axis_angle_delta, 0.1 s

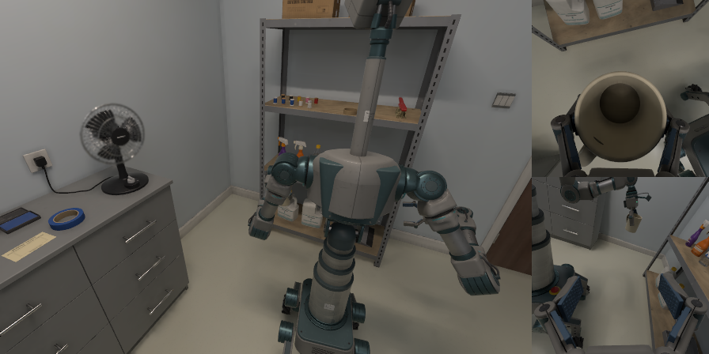R 281 -291 199, 16 96 -22, 94 -8 33, 96. L 458 286 94, 42 -20 -89, -46 -89 -1, 77. Base. Camera -776 109 893, 85 20 -48, 23 -97 1

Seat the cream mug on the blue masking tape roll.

right position: -0.1 0.4 0.2; rotation: -0.96 -0.26 -0.02 0.3
left position: -0.2 0.4 0.0; rotation: -0.98 -0.20 0.01 0.6; gripper: 6.8
base: -1.6 2.6 4.1
